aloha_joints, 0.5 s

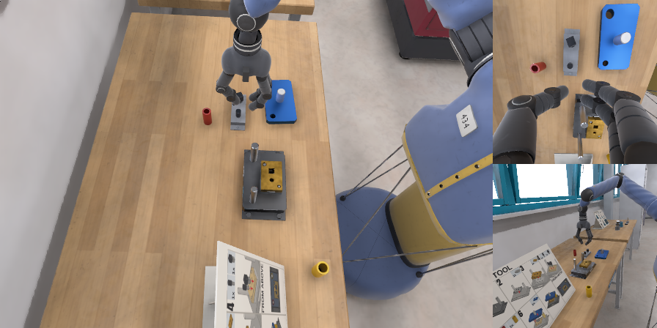R joints 134 40 -123 120 -71 26 -7, 651 -218 144, 0 0 -100, -99 14 0, 22, tips 0 -23 176, 15 22 177, -15 22 178. Torso joints 558. Base. Camera 728 304 801, -8 -45 -89, -99 11 4
[2.334, 0.690, -2.147, 2.096, -1.244, 0.460, -0.120, 0.15, 0.000, -0.023, 0.176, 0.015, 0.022, 0.177, -0.015, 0.022, 0.178, 0.558, 0.000, 0.000, 0.000]

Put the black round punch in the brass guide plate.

[2.265, 0.749, -2.190, 2.084, -1.242, 0.361, -0.193, 0.18, 0.000, -0.026, 0.177, 0.015, 0.025, 0.178, -0.015, 0.025, 0.178, 0.557, 0.000, 0.000, 0.000]
